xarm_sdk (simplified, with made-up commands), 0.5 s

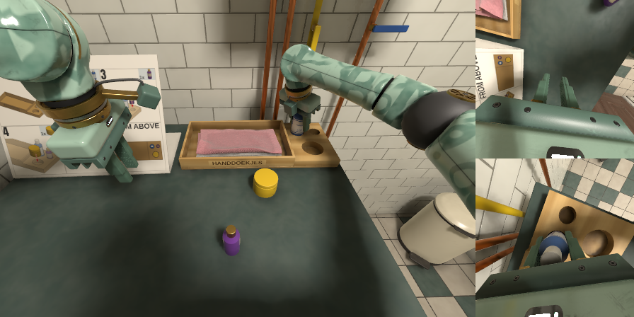R 691 -351 57, 12 -32 -94, -93 -36 1, 41. L 509 108 154, 11 -4 -99, -97 23 -11, 22. Base. Camera 227 -21 406, 70 -19 -69, -26 -97 0
right.set_servo_cartesian([690.5, -351.1, 56.6, 179.6, -19.9, -68.7])
right.set_gripper_position(315)
left.set_servo_cartesian([508.8, 108.3, 153.8, -173.5, -1.0, -103.5])
left.set_gripper_position(170)
base.move(0.0, 0.0, 0.0)

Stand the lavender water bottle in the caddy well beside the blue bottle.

right.set_servo_cartesian([690.8, -350.9, 87.2, 179.6, -19.8, -68.7])
right.set_gripper_position(423)
left.set_servo_cartesian([508.6, 108.5, 153.6, -173.5, -1.0, -103.5])
